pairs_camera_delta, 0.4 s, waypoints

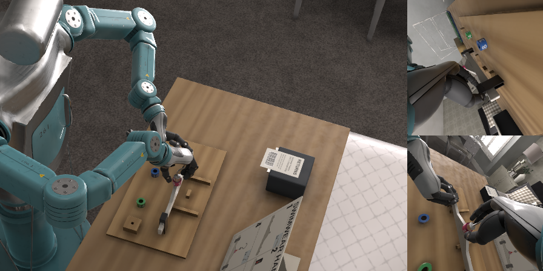R -73 112 1871, -7 67 74, 90 -28 33, 30, tips 15 24 124, 24 69 126, 7 70 125. L -49 54 1974, 87 48 14, 29 -71 64, 10, tips 19 -29 124, 18 -64 125, 6 -45 63. Base. Camera 1584, 6 -66 -74

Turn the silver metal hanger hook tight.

R: position x=+2 y=+0 z=+1 rotation rx=+3.0 ry=-23.7 rz=-26.0 grip=+1 thumb thumb_x=+0 thumb_y=+0 thumb_z=+0 index index_x=+0 index_y=+0 index_z=+0 middle middle_x=+0 middle_y=+0 middle_z=+0 | L: position x=+0 y=+2 z=+3 rotation rx=+0.1 ry=-0.3 rz=+0.2 grip=-10 thumb thumb_x=+5 thumb_y=-29 thumb_z=-12 index index_x=+2 index_y=+27 index_z=-12 middle middle_x=+0 middle_y=+0 middle_z=+0 | base forward=+0 left=+0 turn_left=+0.0
